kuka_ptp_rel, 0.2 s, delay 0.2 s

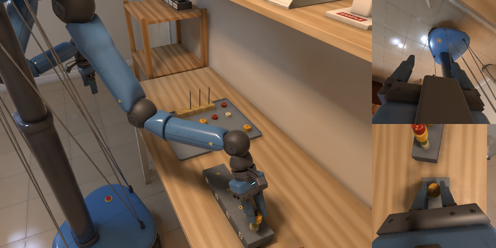R joints 66 25 71 -15 -70 -149, 273 -788 108, -4 -49 -87, -100 9 0, 31. L joints 4 -43 144 0 -102 -4, 180 222 132, 0 0 -100, 0 -100 0, 94. Torso joints 816. Base. Camera -166 -1077 816, 46 65 -60, 80 -60 -4

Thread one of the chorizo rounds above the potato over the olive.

R: GRIP(46.1)
